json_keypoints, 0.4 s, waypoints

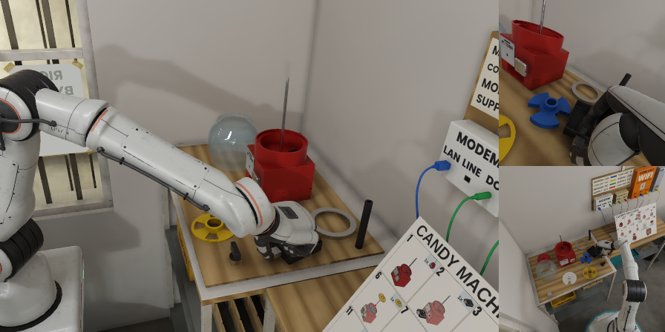R 633 -127 34, 3 28 -96, 96 27 10, 9, tips 21 43 176, 22 85 178, 9 62 104, -14 57 92, -30 56 83. Base. Camera 312 -829 701, 28 81 -51, 95 -30 5
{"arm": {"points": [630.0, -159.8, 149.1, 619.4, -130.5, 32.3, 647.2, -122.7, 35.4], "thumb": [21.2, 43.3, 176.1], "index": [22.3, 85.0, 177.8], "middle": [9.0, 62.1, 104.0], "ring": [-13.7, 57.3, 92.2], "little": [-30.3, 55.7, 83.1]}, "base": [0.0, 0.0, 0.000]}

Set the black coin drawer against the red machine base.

{"arm": {"points": [625.5, -154.3, 174.2, 619.1, -124.0, 57.9, 638.2, -118.7, 59.9], "thumb": [23.1, 60.3, 171.4], "index": [24.8, 70.2, 172.7], "middle": [9.0, 61.6, 97.2], "ring": [-14.1, 57.2, 85.5], "little": [-28.9, 56.7, 77.6]}}
